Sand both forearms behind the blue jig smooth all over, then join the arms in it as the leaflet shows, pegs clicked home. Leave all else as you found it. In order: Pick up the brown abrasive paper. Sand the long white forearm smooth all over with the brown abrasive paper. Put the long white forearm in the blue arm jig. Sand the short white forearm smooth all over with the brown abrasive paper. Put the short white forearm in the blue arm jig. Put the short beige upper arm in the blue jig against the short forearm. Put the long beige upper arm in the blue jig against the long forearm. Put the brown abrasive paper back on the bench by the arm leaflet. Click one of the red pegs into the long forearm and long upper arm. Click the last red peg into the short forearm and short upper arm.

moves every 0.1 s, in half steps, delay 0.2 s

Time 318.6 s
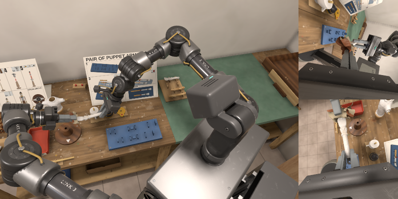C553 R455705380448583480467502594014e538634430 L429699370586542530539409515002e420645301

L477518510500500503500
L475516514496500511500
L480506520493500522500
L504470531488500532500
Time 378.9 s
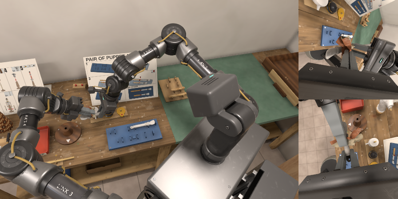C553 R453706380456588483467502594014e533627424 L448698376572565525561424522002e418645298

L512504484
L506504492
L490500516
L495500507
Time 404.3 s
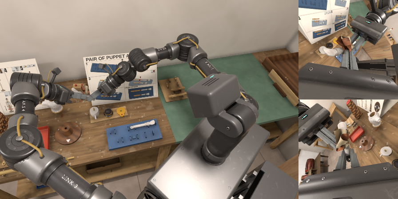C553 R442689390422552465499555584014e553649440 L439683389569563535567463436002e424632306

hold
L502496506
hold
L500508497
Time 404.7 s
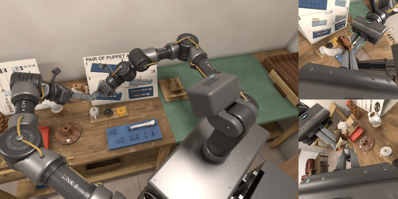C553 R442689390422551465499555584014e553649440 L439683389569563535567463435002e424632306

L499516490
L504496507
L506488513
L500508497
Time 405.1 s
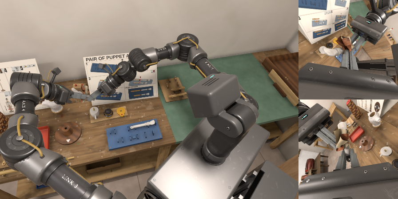C553 R442689390422551465499555584014e553649440 L439683389569563535567463435002e424632306

L497520487
L499506496
L502494506
hold
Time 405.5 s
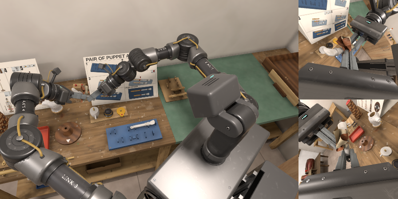C553 R442689390422552465499555584014e553649440 L439683389569563535567463435002e423633305

L505500506
L504500505
hold
hold
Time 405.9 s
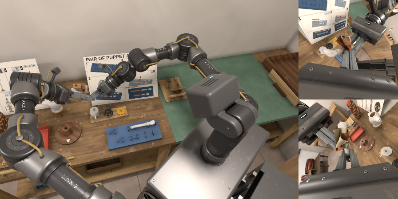C553 R442689390421551465499555584014e553649440 L440682390569563535567463435002e424632306

hold
hold
hold
hold
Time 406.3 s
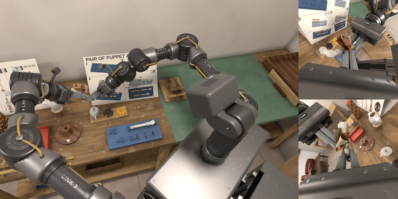C553 R441689390422551465499555584014e553649440 L439682390569563535567463435002e424632306

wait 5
L501502502
L502498499
L502486485
L503478476503500500500
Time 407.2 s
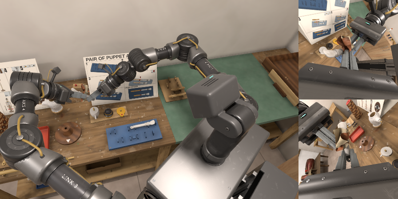C553 R442689390422551465499555584014e553649440 L439682390569563535567463435002e424632306

L494482478514500501500
L487494488524500503500
L480500496530498503500
L483502502527498503500
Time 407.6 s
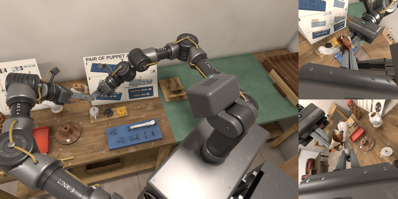C553 R442688390421551465498555584014e553649440 L439679386568562539567467434002e419634297

L495510510517498501500
L508512515
L512510514
hold
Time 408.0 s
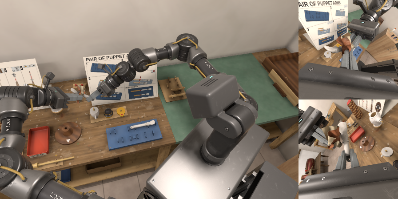C553 R441688389421551465498555584014e553649440 L437680387567556548568478430002e416640292

L501502502
hold
hold
hold
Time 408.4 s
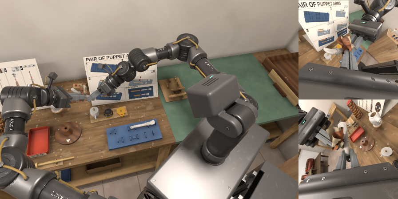C553 R441688390421551465498555584014e553649440 L438681388567556548569478430002e417640293

hold
L500506497
L498512494
L500500503
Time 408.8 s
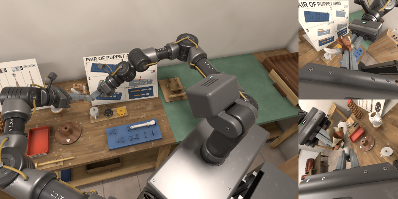C553 R442688390421551465498555584014e553649440 L438681388567556548569478430002e417640293

L506478516
L504486510
L496520490
L494520490
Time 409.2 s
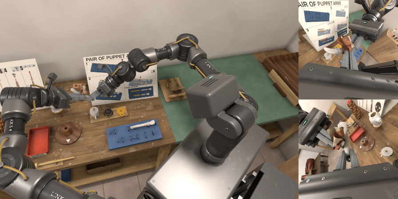C553 R441688390421551465499555584014e553649440 L438680390567556548568478430002e417639295

L504488507
L505482512
L500514494501500502500
L498518494
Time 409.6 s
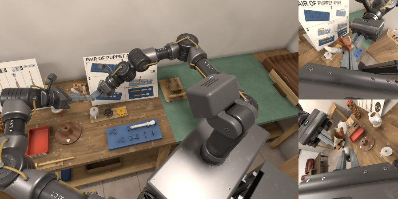C553 R441688389422551465499555584014e553649440 L438680389567556548568478430002e417639295

L502488509
L504482510
L498514494
L499516493
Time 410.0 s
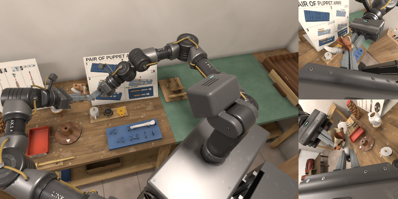C553 R441688390421551465499555584014e553649440 L438681390567556549569479430002e417640294

L504488510
L504484510
L496514493
L496518493
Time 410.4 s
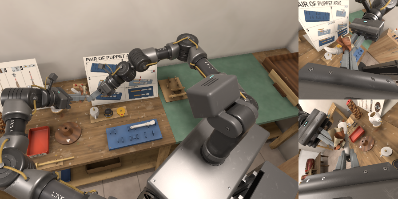C553 R441688390421551466499555584014e553649440 L438681390567556549569479430002e417640295

L502488509
L504484510
L498512494
L498516494
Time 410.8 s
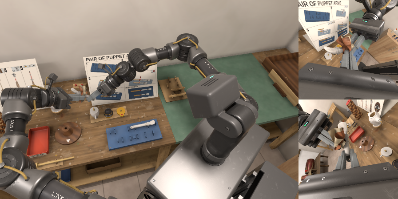C553 R441688390421551466499555584014e553649440 L438681390567556549569479430002e417640295

L502490509
L504486510
L498514494
L496516493
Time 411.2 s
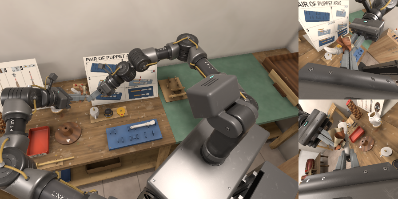C553 R441688390421551466499555584014e553649440 L438681390567556549569479430002e417640295

L502490509
L504486510
L498514494
L496516493
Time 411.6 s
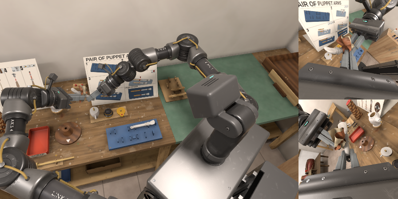C553 R441688390421551466499555584014e553649440 L438681390567556549569479430002e417640295

L502490509
L504486510
L498514494
L496516493
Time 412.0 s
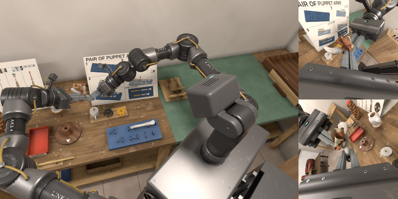C553 R441688390421551466499555584014e553649440 L438681390567556549569479430002e417640295

L502488509
L504486510
L499514496
L498516494
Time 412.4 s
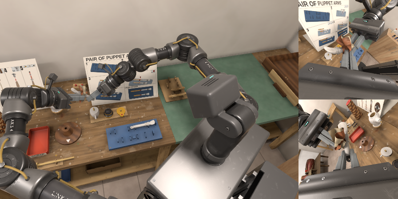C553 R441688390421551466499555584014e553649440 L438681390567556549568479430002e417640295

L502488509
L504486510
L498514494
L496516493
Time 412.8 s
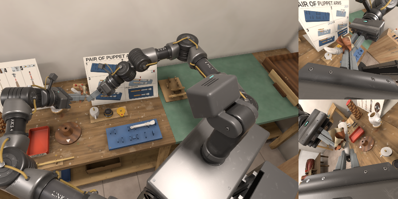C553 R441688390421551466499555584014e553649440 L438681390567556549568479430002e418640295

L502488509
hold
L505498506
L499512496
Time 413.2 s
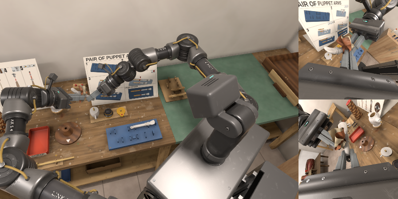C553 R441688390421551466499555584014e553649440 L438681390567556549569479430002e418640296

L495512494
hold
hold
hold
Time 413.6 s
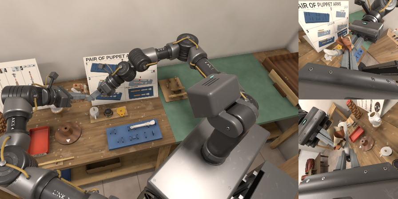C553 R441689390422552465499555584014e553649440 L438682390567556549568479430002e417642294

hold
L499506498
L495512494
L498502501
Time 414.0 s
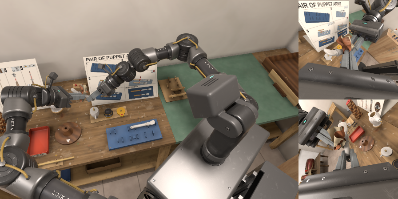C553 R442689390422552465499555584014e553649440 L438682390567556549568479430002e417642294

L505482514
L505488509
L496516493
L495518491
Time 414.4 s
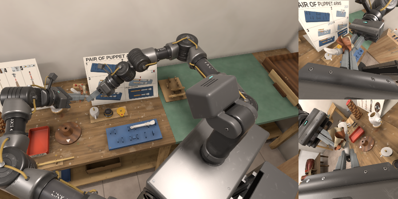C553 R441688390421551466499555584014e553649440 L438681390567556549569478430002e418641295

L501490507
L504486510
L499512496
L498516494
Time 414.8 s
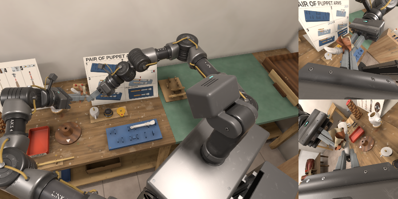C553 R441688390421551466499555584014e553649440 L438681390567556549568478430002e418641295

L502490509
L502486509
L498512494
L498516494
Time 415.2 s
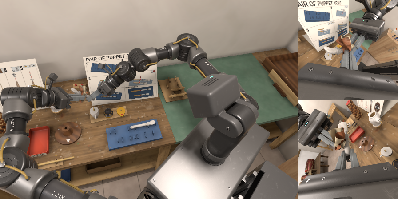C553 R441688390421551466499555584014e553649440 L438681390567556549569478430002e418641295

L504490510
L504486510
L498514494
L496516493
